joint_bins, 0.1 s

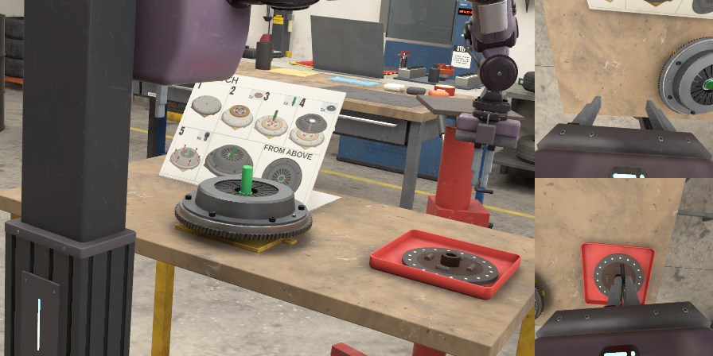R joints 102 49 -125 71 -67 15 -79, 550 -403 968, 0 0 -100, 20 -98 0, 6. L joints 113 70 -121 129 -78 0 -34, 358 281 1013, 0 0 -100, 0 -100 0, 80. Torso joints 820. Base. Camera -891 -815 1296, 83 51 -24, 54 -84 9

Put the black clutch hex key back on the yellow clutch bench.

128 128 128 128 128 128 128 0 128 128 128 128 128 128 128 186 128 129 128 129
